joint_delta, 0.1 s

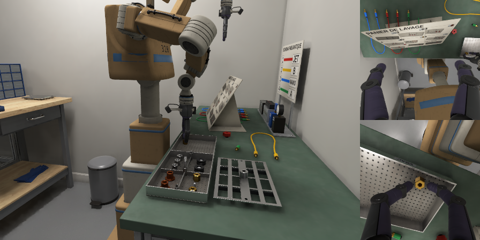R joints 78 30 -120 125 -65 -29 75, 225 -229 913, 0 0 -100, -28 96 0, 25, tips 0 -21 146, 0 21 146. L joints 153 4 -131 82 -73 66 -116, 374 167 1357, 0 0 -100, 0 -100 0, 126, tips 0 75 146, 0 -74 147. Torso joints 654. Base. Camera 340 -1101 1218, -15 96 -25, 99 16 1

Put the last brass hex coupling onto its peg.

R489501498488509492486500t500501500i500500500 B500500500
